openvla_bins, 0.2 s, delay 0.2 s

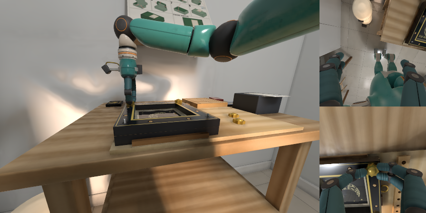R -106 -11 386, 0 98 22, -19 -21 96, 19, tips 0 -20 130, 12 16 131, -12 15 131. L -278 -160 50, 0 97 22, 93 -8 36, 126, tips 0 75 145, 12 -74 147, -12 -74 147. Base. Camera 925, 0 -97 -22

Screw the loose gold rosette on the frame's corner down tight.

128 128 128 128 213 146 9 128 128 128 128 128 128 128 128 128 128 128 128 128 128 128 255 128 128 128 128 128 128 128 128 128 128 128 128
